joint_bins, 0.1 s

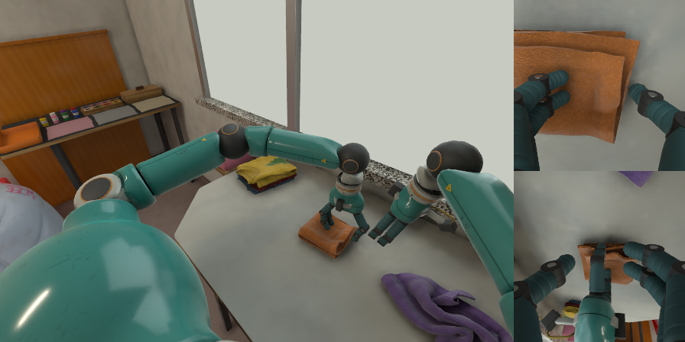R joints 118 75 -64 93 -71 84 41, 580 -179 129, 7 34 -94, -99 -9 -11, 49, tips 0 -34 145, 12 32 147, -12 33 147. L joints 133 25 -87 62 -77 86 -19, 578 -74 39, 0 0 -100, 11 -99 0, 61, tips 0 40 145, 12 -39 147, -12 -39 147. Torso joints 273. Base. Camera 106 -339 598, 49 67 -56, 77 -64 -8

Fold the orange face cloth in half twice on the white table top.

128 128 128 128 128 128 128 100 128 128 128 128 128 128 128 128 128 129 128 129 128 129 130 128 122 128 127 128 128 128 128 128 129 128 128 128 128 128
